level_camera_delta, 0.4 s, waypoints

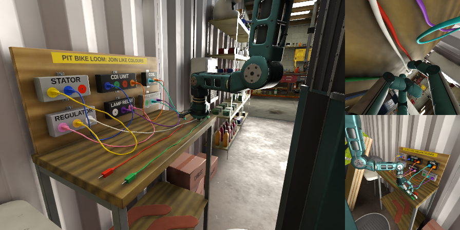R 134 258 857, 12 67 74, 10 -74 66, 32, tips 0 30 107, 19 11 153, -19 11 152. Base. Camera 267, 0 27 96, 100 2 0

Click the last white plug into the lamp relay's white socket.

R501503516500500500501t500500500i500500500m500500500 B500500500
